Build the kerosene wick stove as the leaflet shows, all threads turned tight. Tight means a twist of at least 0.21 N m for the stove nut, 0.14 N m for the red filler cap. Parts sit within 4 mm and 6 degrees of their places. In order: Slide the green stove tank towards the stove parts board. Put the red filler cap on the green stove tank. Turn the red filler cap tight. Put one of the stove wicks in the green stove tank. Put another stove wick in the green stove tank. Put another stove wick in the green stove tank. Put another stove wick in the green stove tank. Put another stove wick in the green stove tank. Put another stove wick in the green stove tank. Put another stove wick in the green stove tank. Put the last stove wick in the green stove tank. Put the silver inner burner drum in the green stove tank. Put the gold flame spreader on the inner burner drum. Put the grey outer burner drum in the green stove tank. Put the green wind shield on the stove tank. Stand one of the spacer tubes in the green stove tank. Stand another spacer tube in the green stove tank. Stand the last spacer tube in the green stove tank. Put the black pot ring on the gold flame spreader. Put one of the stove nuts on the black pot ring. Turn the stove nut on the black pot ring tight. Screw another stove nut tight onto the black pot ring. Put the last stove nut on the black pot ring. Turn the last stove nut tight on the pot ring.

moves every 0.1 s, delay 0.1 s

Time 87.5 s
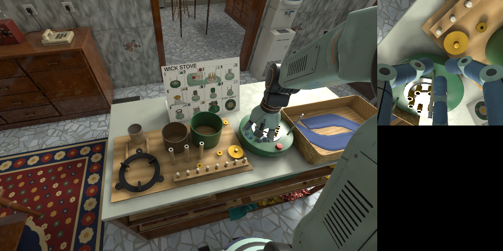C550 R559628342501600500448500586023t500480646i516509646m484510646e552511275 E488550

R440521483
R441521484
R441521484
R440521483
R441521483
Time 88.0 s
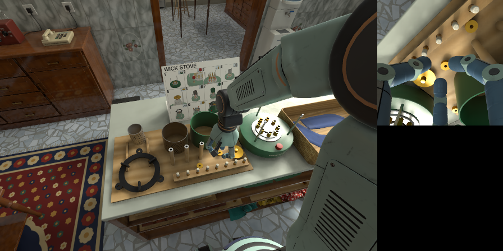C550 R529638334501600500448500586025t500479646i518510646m482511646e545512277 E488550

R440523484
R442525484
R448524486
R455521488
R467516491
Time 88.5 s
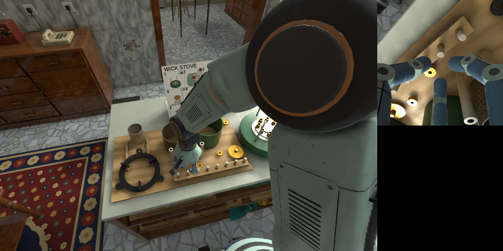C550 R499651325501600500448501586025t500479646i518510646m482511646e531518284 E488550

R478511494
R489506498
R496502500
hold
hold
R501505500501499500500
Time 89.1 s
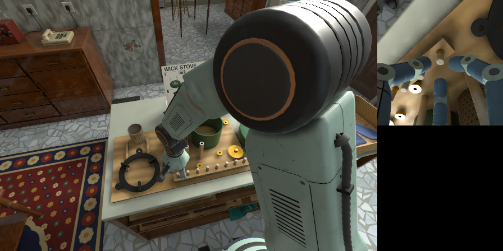C550 R491655323500600500448500586025t500479646i518510646m482511646e524521287 E488550

R500510501
R500515501
R500518501t500504500i496498500m503498500
R500515500t500502499i496498499m503498499
R500510500t500504500i496498500m503498500
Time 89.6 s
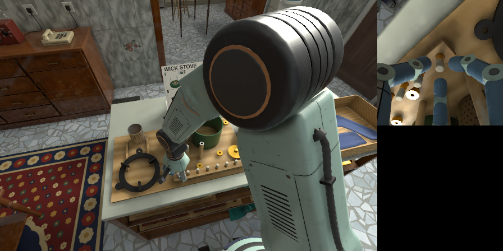C550 R491662323500600500448500585023t500481646i517509647m483510646e521525291 E488550

R500505500t500504500i496498500m503498500
Rt500503501m503498501
Rt500504500i496498500m503498500
Rt500504500i496498500m504497500
Rt500505500i496498500m504497500
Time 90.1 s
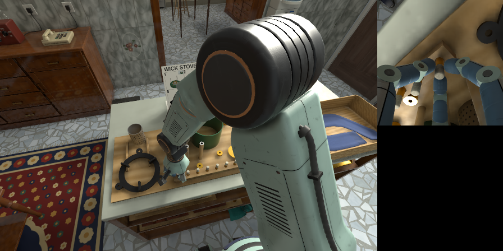C550 R491664323500600500448499585013t500485647i512507646m487508647e520526292 E488550

Rt500505500i496497500m504498500
Rt500501499i497498498m502499498
Rt500504497i493496496m507496496
Rt500507495i489493493m511494493
R500499500t500509496
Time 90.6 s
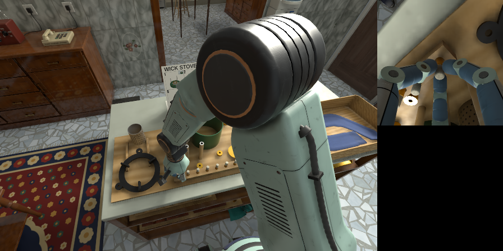C550 R491663323500600500448499585008t500487647i510506647m489506647e520526292 E488550

R500491500t500508496
R501480501
R504467504
R508456509500500499500
R513448517
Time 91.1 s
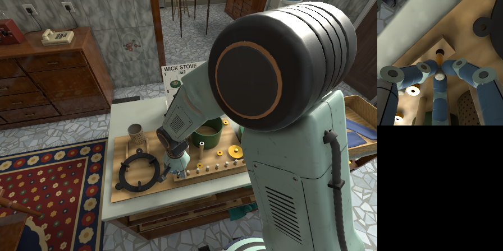C550 R492655324500600501448499585007t500488646i509506646m490506646e525521287 E488550

R517444523500501500500
R520446524500502500500
R522452524
R525466525500502499500
R529479528
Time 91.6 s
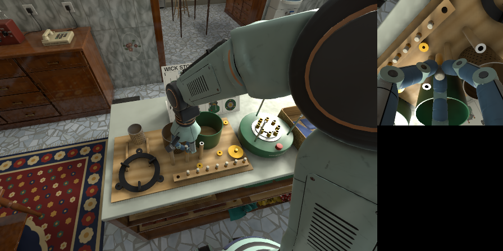C550 R501627335500600501449499586007t500488646i509506646m490506646e538513276 E488550

R537488534500502499500
R546492539500503500500
R552494539500503500500
R555495536500503499500
R557495532500504499500
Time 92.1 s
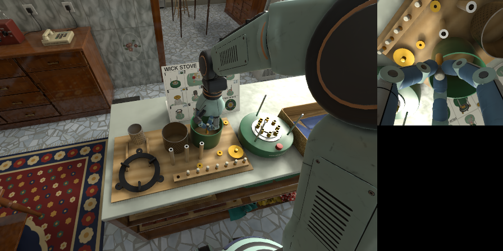C550 R523619354499600500453499588007t500488646i509506646m490506646e543514281 E488550

R559495529501504499500
R562494526501503499500
R563494522500503499500
R562495518500503499500
R560496514501503499500
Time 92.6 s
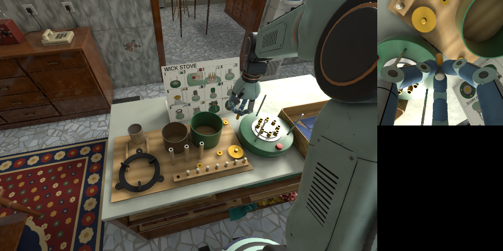C550 R559615370500600500459500591007t500488646i509506646m490506646e554519291 E488550

R554501509501503499500
R544509506
R534524504500501500500
R525538502500501500500
R519545501
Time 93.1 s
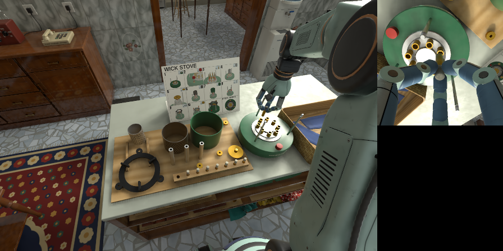C550 R582619374500600501462499593007t500488646i509506646m490506646e562523297 E488550

R515542501m509494494
R510533500
R505521500
R502509500
hold
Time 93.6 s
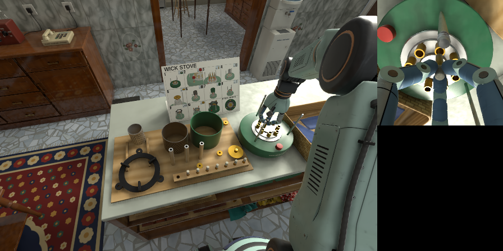C550 R590639374500600501463499593007t500488646i509506646m490506646e566530304 E488550

hold
R499500500
R498501499
R497502498
R498504499
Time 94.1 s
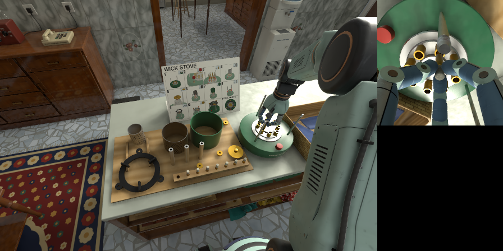C550 R589640374500600501463499593007t500488646i509506646m490506646e566530305 E488550

R499505500
R500506500
R500506500
R500506500
R500505500
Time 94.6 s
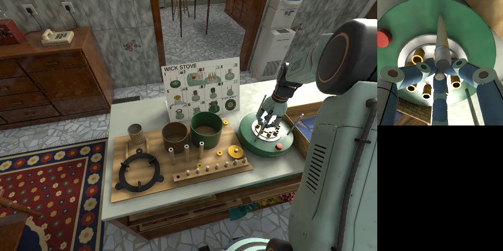C550 R589643374500600501463499593007t500488646i509506646m490506646e567531306 E488550

R500505500
R500506500
R500506500
R500506500
R500506500
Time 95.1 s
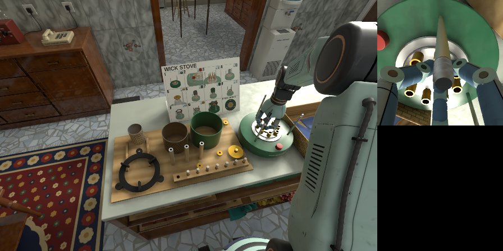C550 R589646374500600501463499593007t500488646i509506646m490506646e567532307 E488550

R500506500
R500504500
R500502500
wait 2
Rt500505498i493496496m506496497
Rt500501499i498499499m501499499
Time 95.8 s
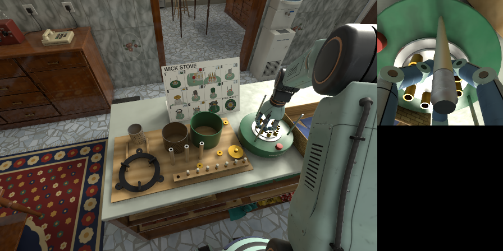C550 R589648374500600501463499593007t500488646i509505646m490506646e567533308 E488550

Rt500498500i501501500m499501500
Rt500496500i503502500m497502500
Rt500494500i507504500m495503500
Rt500494500i508504500m494504500
Ri506503500m496503500
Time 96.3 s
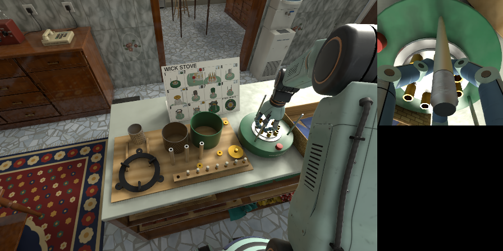C550 R589648374500600501463499593016t500483646i513508646m486508646e567533308 E488550

Ri503501500
R500498500m499500501
R500490500m500500501
R499479499
R496467498
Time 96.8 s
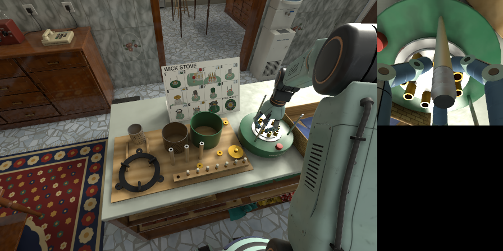C550 R589646374500600501463499593024t500480646i517510646m483510647e567532307 E488550

R493458496t500499501m499501500
R491452495
R489451494i501501500
R485456492
R481464490
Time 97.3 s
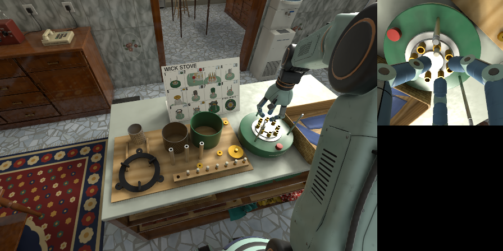C550 R585624371500600501463499593025t500479647i518510646m482511647e563523296 E488550

R475480487
R469496484
R463509480
R459517478
R458520477
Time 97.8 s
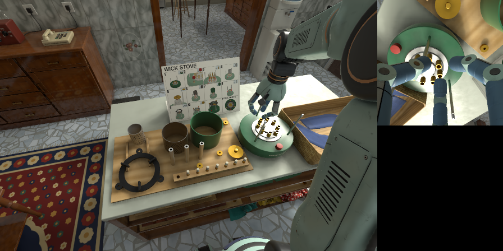C550 R570616363500600501463499593026t500479647i518511646m482511647e556516286 E488550

R458521476
R458520476
R457520477
R457520477
R457520477499500500500
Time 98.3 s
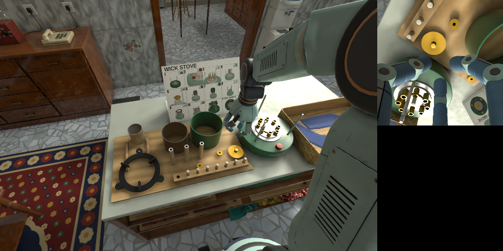C550 R545628350501600501463499593026t500479647i518511646m482511647e548513280 E488550

R457520476
R457520477
R458520477
R458522477
R460524478
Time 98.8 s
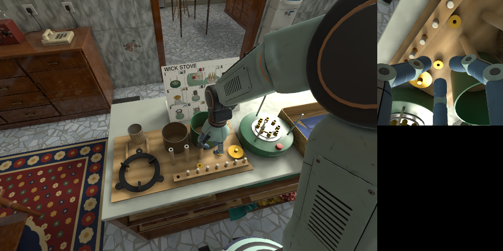C550 R523638338501600500463500593026t500479647i518511646m482511647e542514280 E488550

R462527479
R467528482
R473526485
R481519489
R489511493
